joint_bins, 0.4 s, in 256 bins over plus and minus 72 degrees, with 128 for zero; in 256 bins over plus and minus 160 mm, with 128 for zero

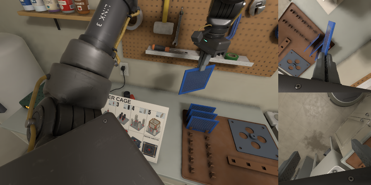R joints 147 62 -126 139 -82 28 161, 345 -389 1239, 0 0 -100, 0 100 0, 110. L joints 135 25 -128 89 -75 40 127, 555 279 1311, 0 0 -100, 32 95 0, 3. Torso joints 885. Base. Head 54 43. Camera 99 66 1586, 43 59 -68, 81 -59 0

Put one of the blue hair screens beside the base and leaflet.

128 128 128 128 128 128 128 255 128 128 128 128 128 128 128 0 128 128 128 149 128 128
